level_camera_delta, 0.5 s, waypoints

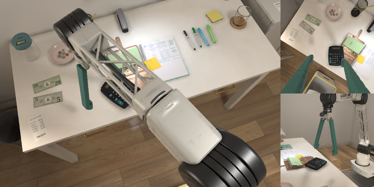R -171 917 417, 4 100 0, 72 -3 70, 170. Camera 1081, -1 92 40, 100 1 0

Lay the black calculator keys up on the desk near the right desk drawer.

R561598567502486497497
